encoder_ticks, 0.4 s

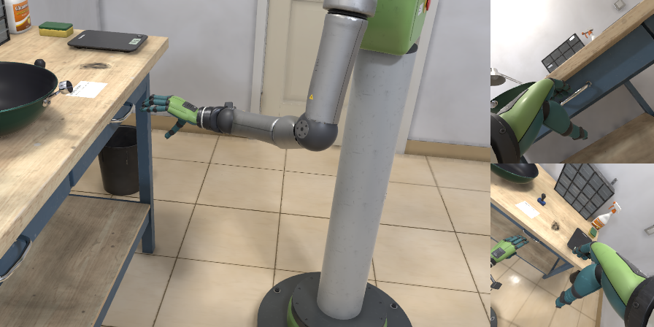R joints 75 24 -62 112 53 -94 51, 514 0 1109, 0 0 -100, 91 41 0, 96, tips 15 -12 123, 21 106 124, 4 106 125, -13 107 122, -28 104 102. L joints -1 18 -29 85 -89 -40 111, 561 220 762, 76 17 -63, -61 -12 -78, 88, tips 15 5 125, 21 -98 125, 4 -99 125, -12 -99 122, -28 -98 106. Camera -247 1387 1421, 36 -80 -49, -90 -44 5
2900,2320,1348,3317,2656,984,2625,96,15,-12,123,21,106,124,4,106,125,-13,107,122,-28,104,102,2038,2258,1713,3013,1035,1588,3306,88,15,5,125,21,-98,125,4,-99,125,-12,-99,122,-28,-98,106

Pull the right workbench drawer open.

2900,2320,1348,3317,2656,984,2625,96,15,-12,123,21,106,124,4,106,125,-13,107,122,-28,104,102,2101,2253,1723,2948,1057,1626,3311,88,15,5,124,21,-98,125,4,-99,125,-13,-98,122,-28,-99,106
